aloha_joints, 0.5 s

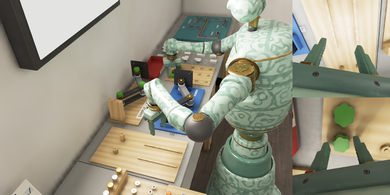R joints 49 28 -35 74 86 -123 -53, 545 -287 25, -1 0 -100, -89 -45 1, 48. L joints 90 81 -88 125 119 -104 56, 370 367 169, 0 -1 -100, 34 94 -1, 60. Torso joints 333. Base. Camera -27 1202 1018, 38 -71 -59, -91 -41 -8
[1.565, 1.416, -1.528, 2.173, 2.084, -1.822, 0.980, 0.54, 0.854, 0.490, -0.612, 1.297, 1.499, -2.151, -0.921, 0.44, 0.333, 0.000, 0.000, 0.000]

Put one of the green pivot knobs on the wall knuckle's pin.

[1.566, 1.416, -1.528, 2.173, 2.084, -1.822, 0.980, 0.54, 0.841, 0.487, -0.614, 1.294, 1.466, -2.117, -0.942, 0.07, 0.333, 0.000, 0.000, 0.000]
